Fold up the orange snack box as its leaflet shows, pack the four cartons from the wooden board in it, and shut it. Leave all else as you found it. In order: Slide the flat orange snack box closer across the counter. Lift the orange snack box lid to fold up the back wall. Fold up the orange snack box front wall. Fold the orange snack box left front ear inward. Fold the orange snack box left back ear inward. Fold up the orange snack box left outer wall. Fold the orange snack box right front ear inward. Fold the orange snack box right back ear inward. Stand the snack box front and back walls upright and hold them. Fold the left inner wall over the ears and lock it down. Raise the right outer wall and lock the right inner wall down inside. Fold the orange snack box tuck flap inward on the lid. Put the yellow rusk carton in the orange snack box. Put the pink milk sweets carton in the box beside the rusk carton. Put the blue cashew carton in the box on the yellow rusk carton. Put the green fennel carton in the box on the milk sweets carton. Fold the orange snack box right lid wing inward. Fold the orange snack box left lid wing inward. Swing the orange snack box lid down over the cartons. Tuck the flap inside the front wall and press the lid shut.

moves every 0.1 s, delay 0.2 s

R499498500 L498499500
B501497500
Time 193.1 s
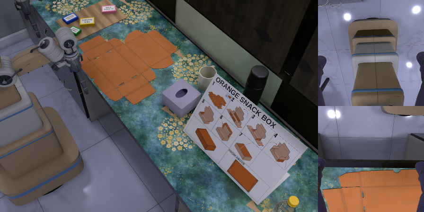C553 R410768488500600500445500583126t500426646i500574647e349729464 L351747553500600500555500417126t500575646i500426647e329654595

B504489501
R499499500 B507478502
B511466502
B514457502
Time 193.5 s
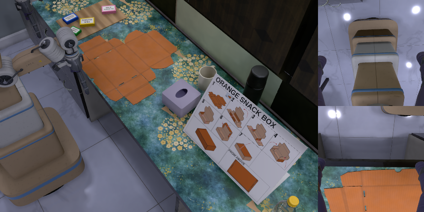C553 R412767487500600500445500583126t500426646i500574647e351729463 L353747552500600500555500417126t500575646i500426647e331654594

B517448503
B519442504
B521437505
B522435504
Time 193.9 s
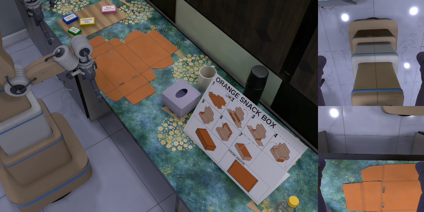C553 R431767473500600500444500583126t500426646i500574647e371729449 L371748538500600500556500417126t500575646i500426647e349654579

B522436504
B521438504
B519442504
B516449503
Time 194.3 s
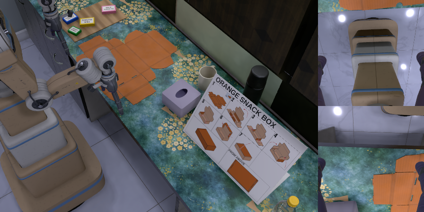C553 R454768458500600500443500582126t500426646i500574647e394729433 L394748521499600500557501418126t500575646i500426647e370654563

B514457503
B511467502
B507478501
B503489501
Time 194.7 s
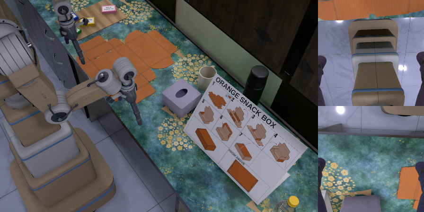C553 R469768448500600500442500582126t500426646i500574647e407729423 L408747511500600500558501418126t500575646i500426647e383654553

hold
hold
hold
hold
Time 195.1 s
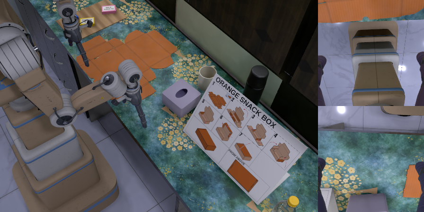C553 R472767446500600500442500581126t500426646i500574647e412729420 L411747509500600500558500419126t500575646i500426647e387654550

R500499499 L500499499
Rt500512505i500494503
Rt500538510i500482507
Rt500569506i500459510
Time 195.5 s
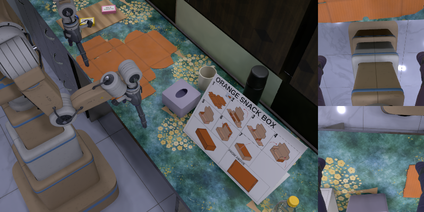C553 R472768445500600500442500581126t500426646i500574647e412729420 L411748508499600500558501419126t500575646i500426647e387654549

Rt500589488i500447507
R499499500t500577474i500452502
Rt500545478
hold
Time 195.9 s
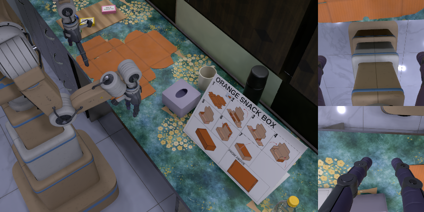C553 R472767446500600500442500581006t500509650i500531657e412729420 L411747509500600500558500419126t500575646i500426647e387654550

Rt500515489i500481499
Rt500513490i500479498
R501497503500500499500t500513489i500482499
R510492511501500495500t500514488i500480498
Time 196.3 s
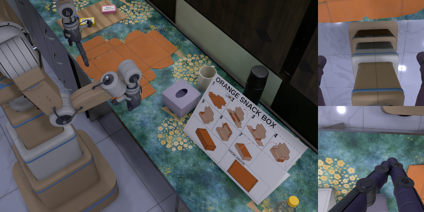C553 R472768446500600500442500581000t500521644i500532658e412729420 L411747509500600500558500419126t500575646i500426647e387654549

R522483523502500489500t500515486
R534472537504499482500
R544459552507499476500t500515485i500483499e530491510
R547446566512498472500t500518484e535486513
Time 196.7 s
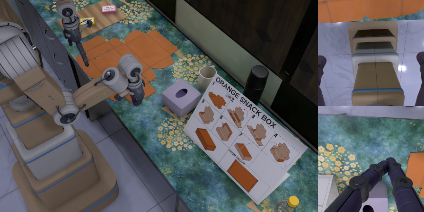C553 R479763452510599502442504581000t500520644i500530658e415728420 L411747509500600500558500419126t500575646i500426647e387654550

R543433579516497469500t500517484i500487499e540482513
R533423588520494469500t500516484i500483499e544476512
R518418593524490471500t500513486i500483499e546471511
R500419593526486475500t500515485i500484499e547465509
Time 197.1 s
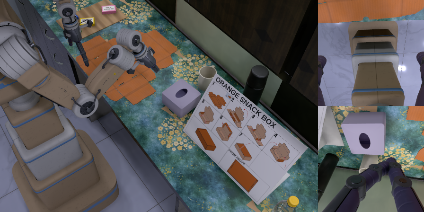C553 R500736487552582523443514581000t500521642i500531658e434720426 L411748509500600500558500419126t500575646i500426647e387654549

R483431585525482481500t500514485e546461506
R470450571520479489500t500516484i500492500e543457504
R465472554514479497500t500515484i500487499e539453501
R467493534507482504500t500516483i500493500e536450496
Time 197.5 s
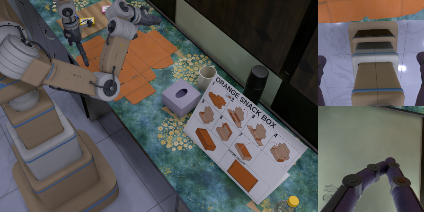C553 R498709519564555554431508572000t500518642i500529658e449708429 L411748509500600500558500419126t500575646i500426647e387654549

R477512511500487510500t500515485i500486499e531450492
R489524491494492514500t500514486i500492500e527449490
R501530474489499516500t500514487i500487499e522453489
R510529462487505516500i500492500e516457489
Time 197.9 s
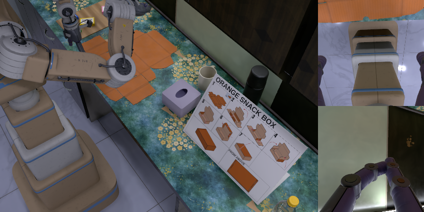C553 R486710530545556570417497556000t500517641i500529658e466684427 L411748509500600500558500419126t500575646i500426647e387654549

R515525456487510515500e512463488
R517519456488512513500e508469490
R515513461490512511500i500488499e505475493
R511508470492510508500i500487499e503481497
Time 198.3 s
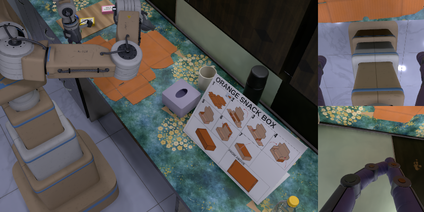C553 R492722513539575554426491566000t500519640i500530658e472669421 L411747508500600500558500419126t500575646i500426647e387654549

R505503482495506504500e501489500
R501500493t500512489
Rt500514488i500488499
R498498500500500500500t500513489
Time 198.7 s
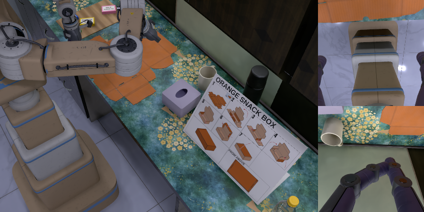C553 R496725504538581544433491574000t500519640i500529658e473663419 L411748509500600500558500419126t500575646i500426647e387654550

R498498500
Rt500513488i500491500 L499498501500498500500t500496500i500505500
Ri500488499 L501495510499485497500t500488500i500512500
Ri500491500 L504492522498470495500t500488500i500512500
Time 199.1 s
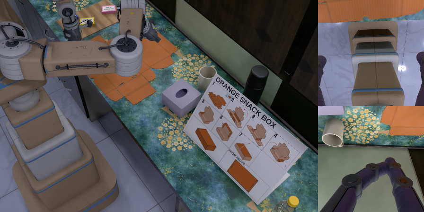C553 R496725504538581544433490574000t500519640i500529658e473663419 L411747509500600500558500419126t500574646i500426647e387654550

Rt500512489i500487499 L505490529497462494500t500490500i500511500
Ri500491500 L506490529497460493500t500493500i500511500e486492526
Rt500512490i500486499 L506490528497460493500t500495500i500511500e486489523
Ri500486498 L506490528496460494500t500495500i500511500
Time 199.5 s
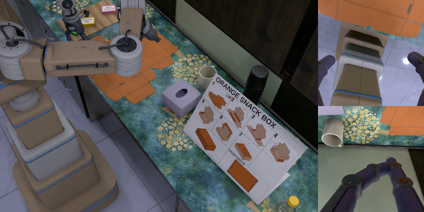C553 R496725504538581544433490574000t500520639i500531658e473663419 L413745517507600498586493450103t500560646i500441647e384654558

L506489528495460494500t500494500i500511500
L506490528494461494500t500493500i500511500
L506490528493461493500t500492500i500511500
Rt500513488i500487499 L505490528492461493500t500492500i500505500
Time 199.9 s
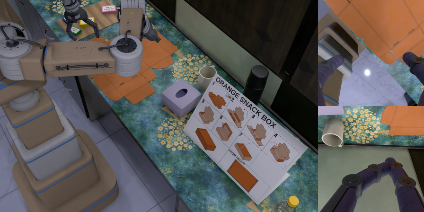C553 R496725504538581544433490574000t500522639i500530657e473664419 L417740531518598499597482513079t500552646i500456647e375652571

Rt500510491 L506490528490460493500t500492500i500505500
Rt500511489i500487500 L506490528489462494500t500492500i500504500
Rt500509491 L506490528489462494500t500492500
Rt500511490 L506490527488462494500t500496500
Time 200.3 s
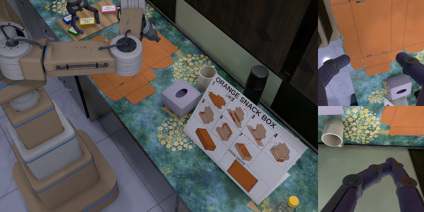C553 R496725504538581544433490574000t500522639i500531657e473664419 L420737541527596499577479561064t500543646i500462647e369653578

Rt500510491i500485499 L506490527487463493500t500500499i500502500e480502515
Rt500512490i500485498 L507490528486462493500t500496499i500507499
Rt500511491 L506490528485463493500t500497500i500501500
Ri500490499 L506490527484464493500t500496500i500504499
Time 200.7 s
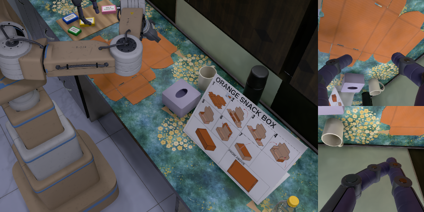C553 R496725504538581544433490574000t500521639i500531658e473663419 L424733554537593499525491597054t500538646i500467647e357655587

Rt500511491i500487498 L507489529483464493500t500499500i500497500
Rt500510491i500487499 L508489531483465494500
Rt500511490 L510487539485469494500t500501500
Ri500486499 L511484545488476495500
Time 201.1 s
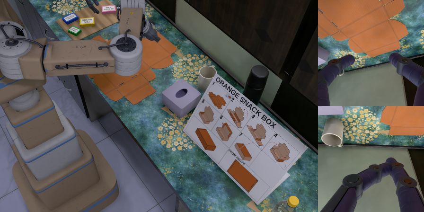C553 R496725504538581544433491574000t500523638i500531657e473663419 L427729565545589499479512597050t500534646i500468646e350657590

Rt500510491i500486499 L510485539492485497500
Rt500508493 L507489527496493498500
L503494512
Rt500510492i500486498
